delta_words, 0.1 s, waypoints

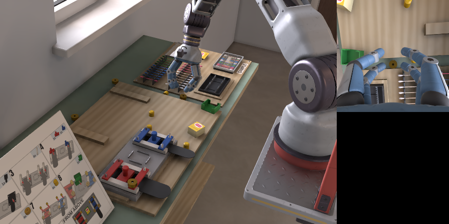R 100 833 1401, -14 93 -34, -90 2 44, 34, tips 18 -25 146, 18 25 147, -18 25 146, -18 -25 146. Camera 899, 4 56 83, 100 -6 0

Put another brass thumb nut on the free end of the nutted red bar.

R right 1 down 6 away 6 tipaway 1 ccw 1 tipleft 1 close 1t500500500i500500500m500500500r500500500
